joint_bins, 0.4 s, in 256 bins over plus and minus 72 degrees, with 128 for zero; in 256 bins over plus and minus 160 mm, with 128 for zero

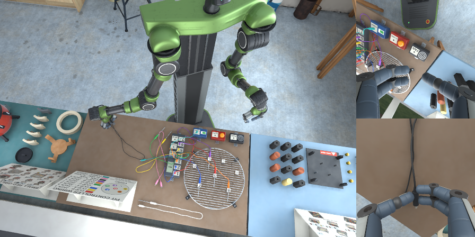R joints 97 14 70 -19 -109 -41, 7 -654 888, 10 -13 -99, 50 -85 16, 4, tips 0 -11 125, 12 9 129, -12 11 129. L joints 1 -21 140 -23 -107 -102, 336 224 1084, 12 -30 -95, 10 95 -28, 22, tips 0 20 130, 12 -19 131, -12 -19 130. Torso joints 805. Base. Camera 749 -367 2389, -39 12 -91, 30 96 0

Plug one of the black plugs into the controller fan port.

126 103 160 148 125 119 0 128 128 128 128 128 128 128 128 128 127 128 128 128 128 129 46 128 128 128 128 128 128 128 128 128 128 128 128 128
